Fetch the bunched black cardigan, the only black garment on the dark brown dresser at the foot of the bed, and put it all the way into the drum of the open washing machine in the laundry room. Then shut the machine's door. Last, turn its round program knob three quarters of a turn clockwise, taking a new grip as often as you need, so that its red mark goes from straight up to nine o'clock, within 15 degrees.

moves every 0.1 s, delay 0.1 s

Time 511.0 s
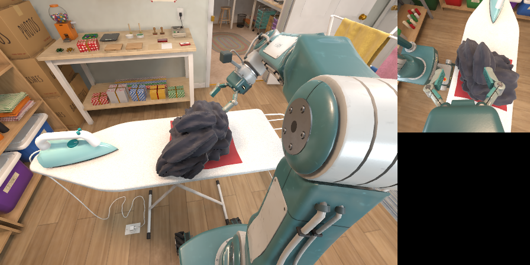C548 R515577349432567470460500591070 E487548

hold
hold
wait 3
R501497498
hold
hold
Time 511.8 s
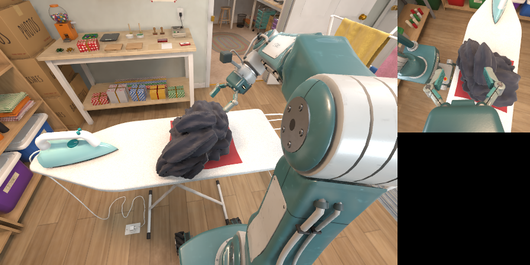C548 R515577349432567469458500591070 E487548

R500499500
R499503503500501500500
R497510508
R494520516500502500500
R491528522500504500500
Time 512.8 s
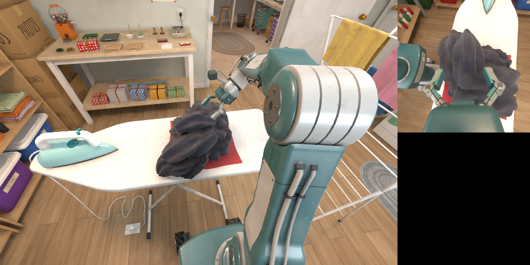C548 R507599362430566473464501593070 E487548

R492517496
R492515495
R493514496
R495511497
R497507497
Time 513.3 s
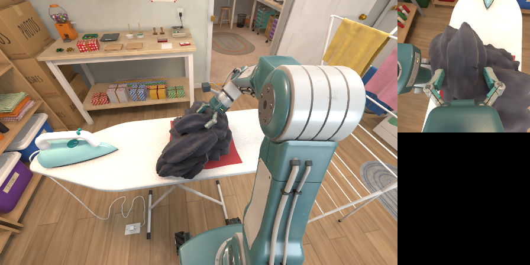C548 R503607361430567474465499594070 E487548

hold
R499502497499500499500
hold
R500501498499500500460
R500500498499500500460
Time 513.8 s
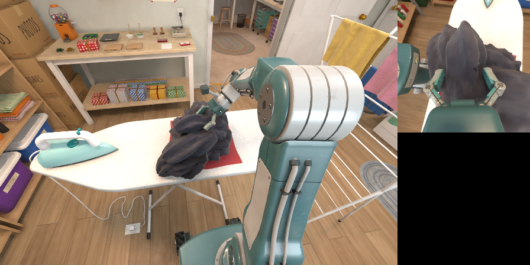C548 R503608361430567475466499594069 E487548

R500500498499499500460
R500501497499499499460
R500502497498500499490
R499502497498500500490
R499502498499499500490
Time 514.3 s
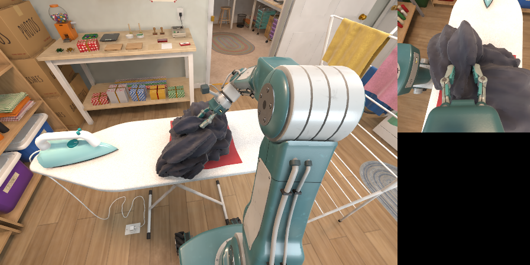C548 R503608361430567475466499594037 E487548

R499502498499499499490
R499501497499500499490
R499501497499500500490
R499502498499499500490
R499502498499499499490
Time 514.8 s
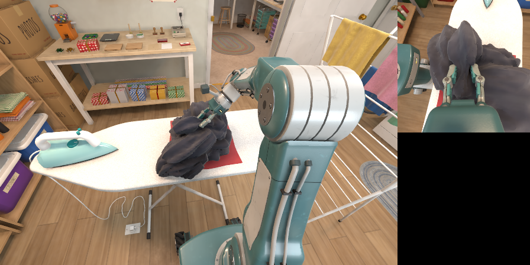C548 R503608361430567475466499594025 E487548

R499501497499499499490
R499501497500500500490
R499501498500500500490
R500501498499499500491
R500501498499499500491
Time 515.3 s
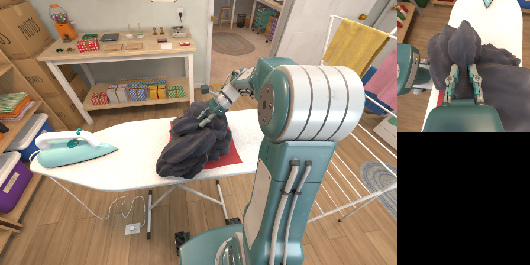C548 R503608361430567475465499594017 E487548

R499501498499500499492
R499501497499500499492
R499501497499499500492
hold
hold
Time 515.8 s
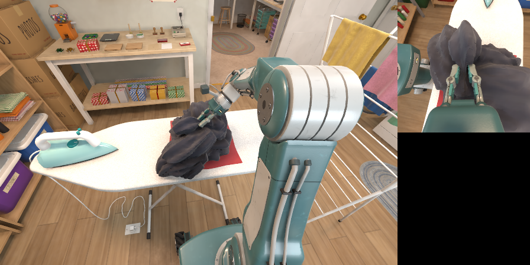C548 R503608361430567474465500594015 E487548

R500497498
R501491498500500500500
R501483498500501500500
R502474498
R503464498500502500500
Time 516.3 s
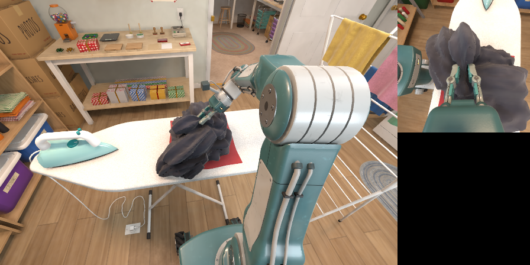C548 R503601361430567475466500594015 E487548

R504457499500503500500
R507458498500504501500
R509464498500506502500
R512473497499510502500
R514481497499512502500
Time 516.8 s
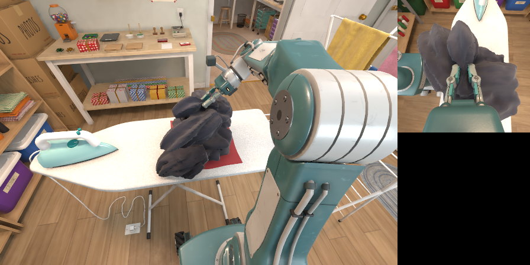C548 R507582360426566483477500597015 E487548

R518489496500514502500
R520494496500517502500
R521497495500518503500
R522498495500518503500
R522498496499518502500
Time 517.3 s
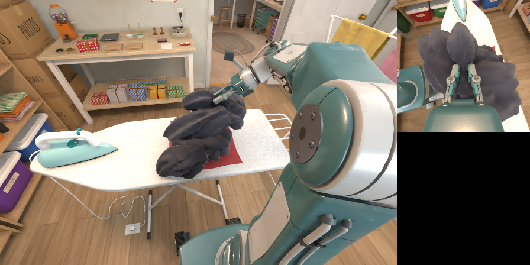C548 R518580358421561507509500600014 E487548

R522498496499518502500
R522498496500518502500
R522498496500518502500
R521498496499518502500
R521499495499518502500
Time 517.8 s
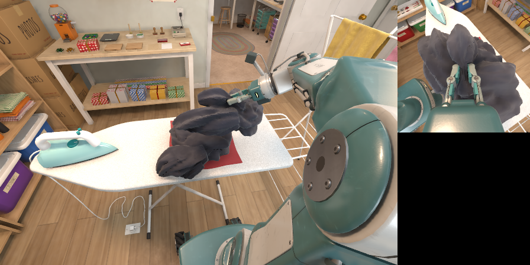C548 R530579356426558533542503591014 E487548

R522499495500518503500
R522498496500518503500
R522498496499518502500
R521498496499518502500
R521498496500518502500
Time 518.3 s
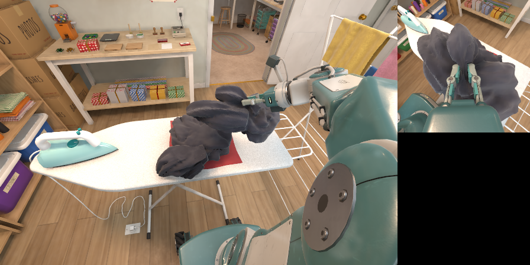C548 R542579354438555556570507571014 E487548

R522499496500518502500
R522498496500518502500
R521498496499517502500
R518499496499515502500
R514499497500512501500
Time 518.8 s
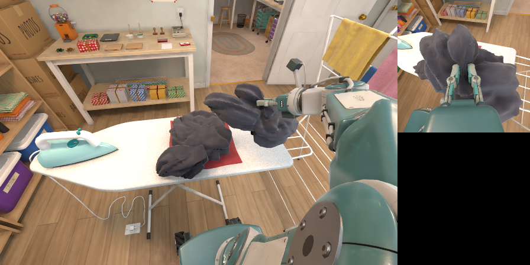C548 R553579352457553573589511545014 E487548

R509498498500507501500
R506498499500504501500
hold
hold
hold
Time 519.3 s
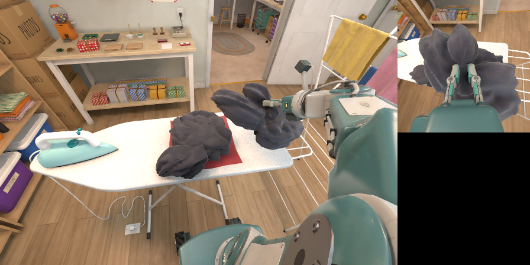C548 R556579352462553576592512538014 E487548

hold
hold
R500499500
hold
hold
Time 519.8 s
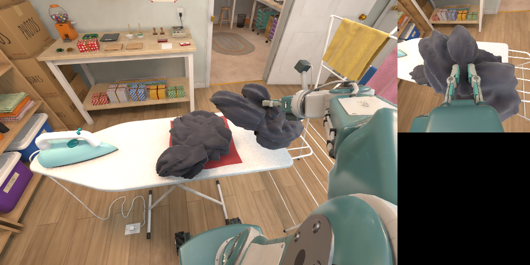C548 R556579352462553576592512538014 E487548

hold
hold
E490497
E466490
E434480
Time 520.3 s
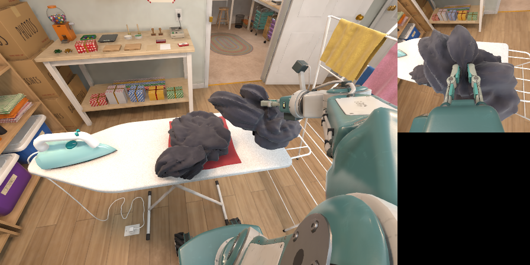C547 R550580354458553574590512542014 E485547

E402470
E377462
E362457
E359456
E369459
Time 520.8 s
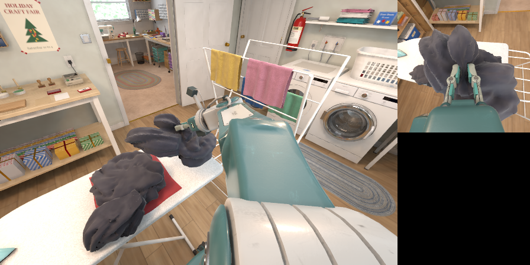C535 R465584358422553534547512588014 E448535

E391466
E423477
hold
hold
hold
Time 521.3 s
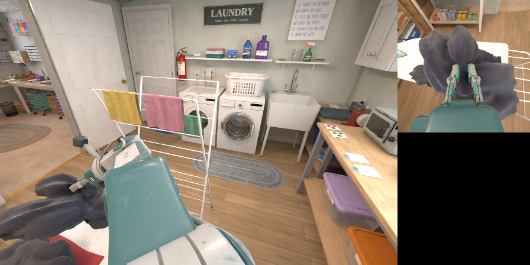C528 R416587332415553500508512599014 E424528

hold
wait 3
E502500
E514502
E537508
E566515
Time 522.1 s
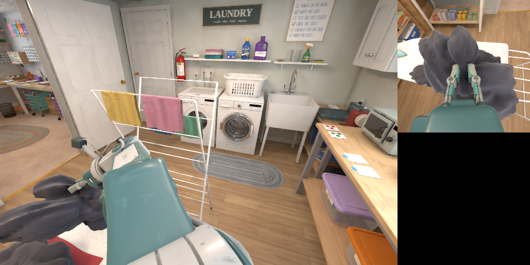C528 R419587335415553502510512599014 E426528

E596522
E623527
E643531
E655534
E659535
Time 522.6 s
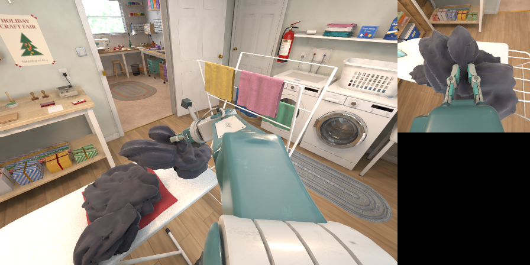C537 R505583362436553556571512570014 E465537

E654534
E641532
E621527
E594521
E561514
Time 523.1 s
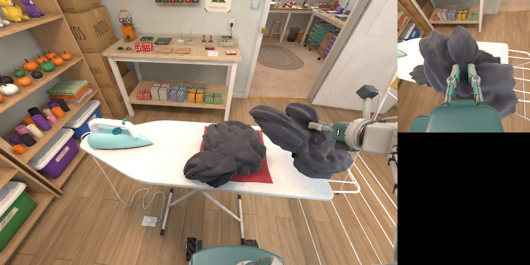C547 R595580325490553584599512504014 E508547

hold
hold
hold
hold
hold
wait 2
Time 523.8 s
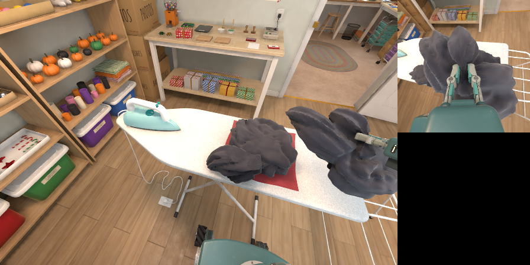C548 R605579314500553585599512493014 E514548

B500500498
B498500493
B496500486
B494500478
B493500471
B491501464
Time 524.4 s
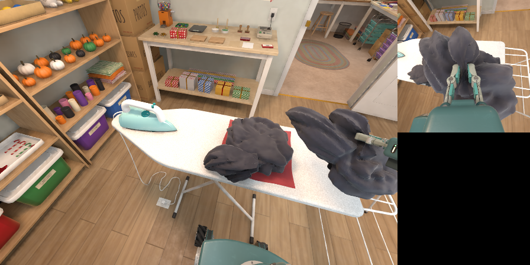C548 R605579314500553585599512493014 E514548

B490501457
B488501450
B487501444
B485501439
B484501434
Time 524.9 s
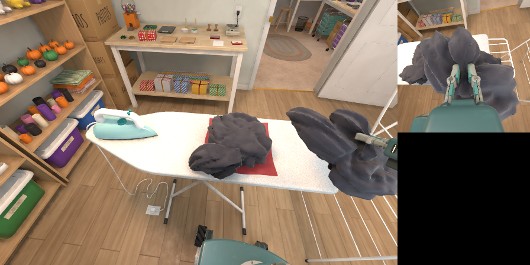C548 R605579314500553585599512493014 E514548

B483501430
B482502426
B481502423
B481502421
B481502419
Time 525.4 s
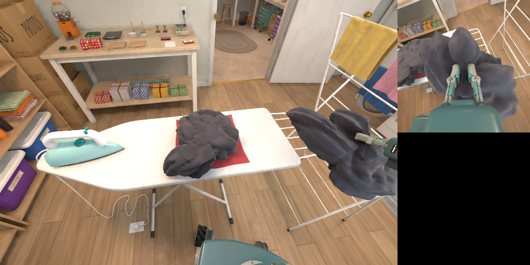C548 R605579314500553585599512493014 E514548

B480502418
B480502418
B480502419
B481501420
B481501422
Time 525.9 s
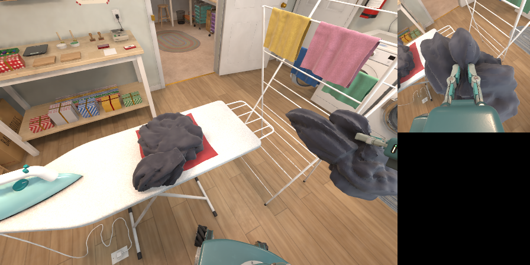C548 R605579314500553585599512493014 E514548

B482502425
B483502428
B484502431
B484501436
B485501442
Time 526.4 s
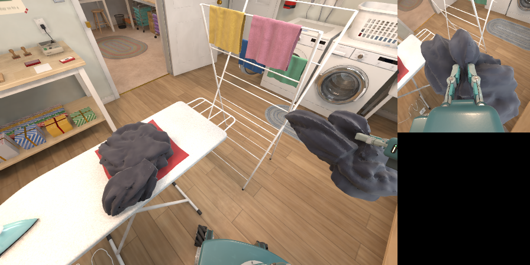C548 R605579314500553585599512493014 E514548

B487501447
B489501453
B491500460
B492500466
B494500473
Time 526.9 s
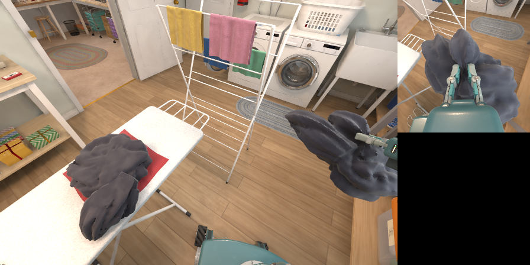C548 R605579314500553585599512493014 E514548

B495500481
B497500489
hold
B504500499
B510498498
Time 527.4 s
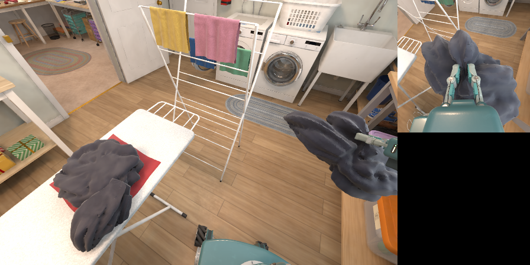C548 R605579314500553585599512493014 E514548

B516496496
B522494494
B528493492
B534492491
B539490489
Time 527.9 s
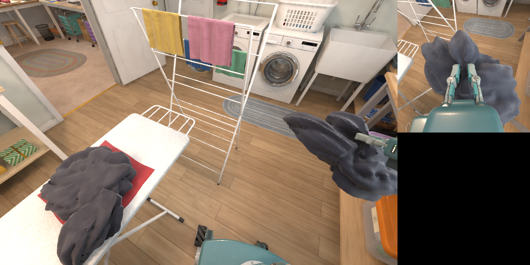C548 R605579314500553585599512493014 E514548

B544489487
B549488486
B553487485
B557485484
B560484483
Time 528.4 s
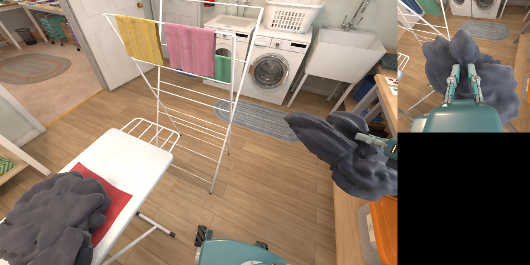C548 R605579314500553585599512493014 E514548

B563484482
B565483482
B567482481
B569482481
B570482481
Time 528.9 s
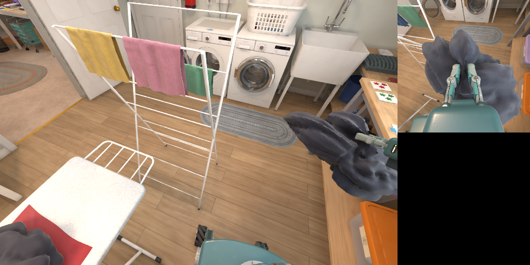C548 R605579314500553585599512493014 E514548

B569482480
B569482480
B568483481
B567483481
B564483482
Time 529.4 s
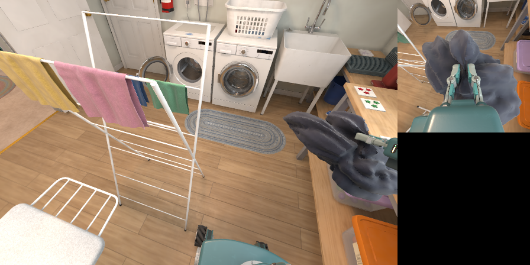C548 R605579314500553585599512493014 E514548

B561484483
B558485483
B555486484
B551487486
B547488487
